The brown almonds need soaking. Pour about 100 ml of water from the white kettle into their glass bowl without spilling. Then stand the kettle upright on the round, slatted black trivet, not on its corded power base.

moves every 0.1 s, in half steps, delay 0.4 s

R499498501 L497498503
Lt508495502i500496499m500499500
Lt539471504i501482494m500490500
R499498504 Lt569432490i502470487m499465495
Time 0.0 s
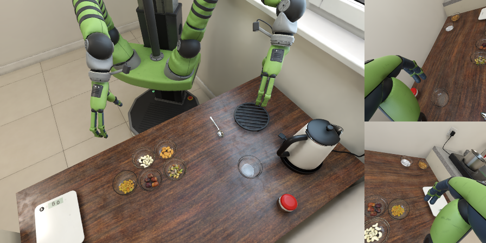C555 R432655357500600500473500404118t515472641i523610644m506610644e402586470 L566641376500600500527500596118t515527641i523390644m506390644e537580485

Lt565397465i503456473m499457490
Lt519385445m498452478
Lt481414453i502482484m499472482
Lt477458477i501494493m499487489
Lt488489495i500502501m500500498
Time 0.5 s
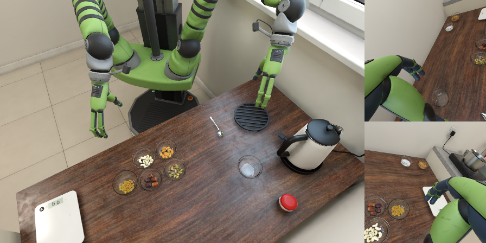C555 R432655357500600500473500404118t515472641i523610644m506610644e402586470 L566641376500600500527500596117t540513645i524379641m506383644e537580485

Lt497499500i498525515m500516510
Lt500502502i496556518m500547519
Lt501503503i496566506m500569510
Lt503505503i498551492m500566496
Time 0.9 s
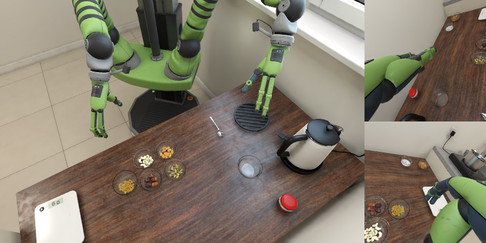C555 R432655357500600500473500404118t515472641i523610644m506610644e402586470 L566641376500600500527500596037t577387589i527341616m504330624e537580485

Lt502503502i499526490
Li500510495
Lm500504498
hold
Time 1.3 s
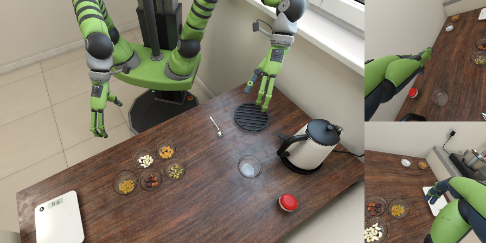C555 R432655357500600500473500404118t515472641i523610644m506610644e402586470 L566641376500600500527500596000t571385589i523393632m504377641e537580485

R496498504 L501500501499496501500
R490498507 L503506500496488507500
R482498513 L508514497493476513500
R472498520 L513522496489466517500
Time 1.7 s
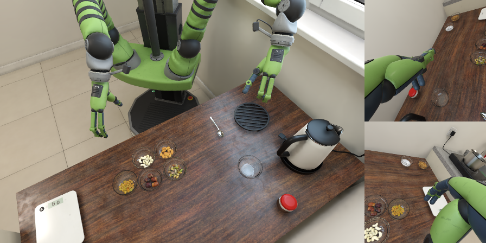C555 R432655357500600500473500404118t515472641i523610644m506610644e402586470 L566641376500600500527500596000t573388591i522420622m504416630e537580485

R461498529 L517528494486456523500
R449498537 L520532494483448528500
R438498543 L520536494483442531500
R431498547 L520538494482440533500
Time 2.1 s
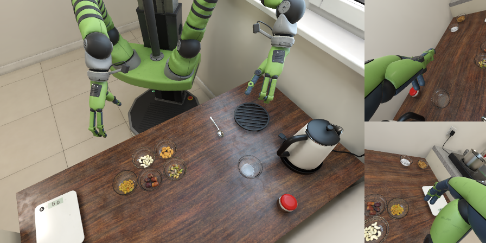C555 R431655357500600500473500404118t515472641i523610644m506610644e401586471 L566642375497600499521502598000t573388591i522420622m504416630e536580486

R424498551 L520540494483440531500
R417498556 L520540494483440531500
R413498560 L520540494483440531500
R409498561 L520538494482440533500
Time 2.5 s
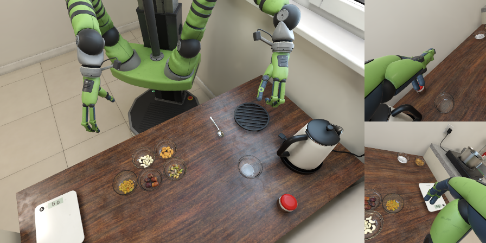C555 R423655363500600500473500404118t515472641i523610644m506610644e396583476 L569648373482597486489512599000t573388591i522420622m504416630e536580488

R407498563 L520538494482440533500
R407498563 L520540494483440531500
R407500563 L517540494483440531500
R409500561 L517540494483438528500
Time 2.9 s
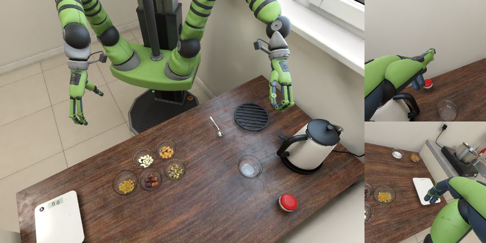C555 R409655372500600500473500404118t515472641i523610644m506610644e386579485 L572654370473591469454516587000t573388591i522420622m504416630e535580490

R411500559 L517540494483438528500
R417498556 L517542494483438528500
R425498553 L516542493483438526500
R431498547 L517542491482436524500
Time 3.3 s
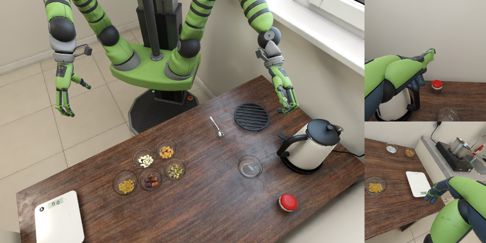C555 R394655381500600500473500404118t515472641i523610644m506610644e375578495 L575661368470582451425512565000t573388591i522420622m504416630e535580491

R438500543 L515542490482436521500
R447500537 L515542490482434519500
R458500529 L515542490482434516500
R470498521 L515542487482434513500
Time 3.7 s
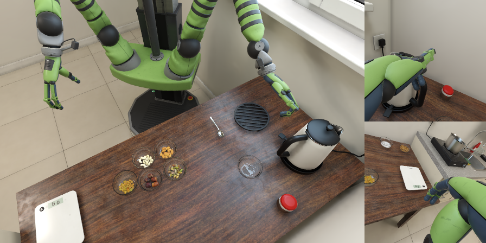C555 R381655390500600500473500404118t515472641i523610644m506610644e366578505 L578667365478572434406503534000t573388591i522420622m504416630e538581489

R482498513 L515544487482434507500
L515542484483432503500
L514540486482432496500
L514540483482432490500
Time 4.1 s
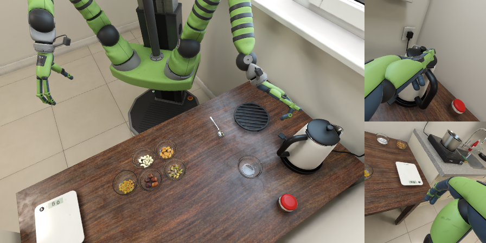C555 R373655395500600500473500404118t515472641i523610644m506610644e360579512 L582673363498563422400494498000t573388591i522420622m504416630e539581481

L513540484481434482500
L513538482481436476500
L511536483481438470500e461560343
L511534483483442466500
